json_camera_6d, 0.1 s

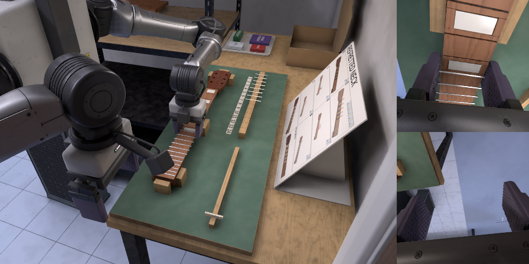R -135 84 482, 1 78 62, -29 60 -75, 94. L -29 -6 925, 1 78 62, 95 19 -25, 54. Base. Camera 638, -1 -78 -62
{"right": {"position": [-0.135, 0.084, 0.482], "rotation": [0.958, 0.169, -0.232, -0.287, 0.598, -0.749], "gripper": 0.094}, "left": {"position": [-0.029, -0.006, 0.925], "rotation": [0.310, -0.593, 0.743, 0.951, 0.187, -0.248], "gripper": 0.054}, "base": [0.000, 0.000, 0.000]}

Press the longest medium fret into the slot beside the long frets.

{"right": {"position": [-0.134, 0.084, 0.482], "rotation": [0.958, 0.169, -0.232, -0.287, 0.598, -0.749], "gripper": 0.094}, "left": {"position": [-0.029, -0.005, 0.925], "rotation": [0.310, -0.593, 0.743, 0.951, 0.187, -0.247], "gripper": 0.070}, "base": [0.000, 0.000, 0.000]}
